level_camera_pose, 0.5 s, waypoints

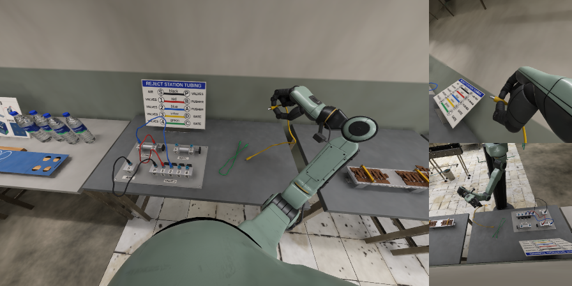R 231 325 486, -53 64 56, -29 -76 59, 0, tips 23 42 128, 25 66 131, 8 54 76, -14 52 67. Base. Head -15 48. Camera 737, 0 74 67, 100 0 0
R558581372447564556471424559000t500500500i500500500m500500500r500500500 B500500500 E500500

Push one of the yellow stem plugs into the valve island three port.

R535555381439559553439423516000t504522487i505479486
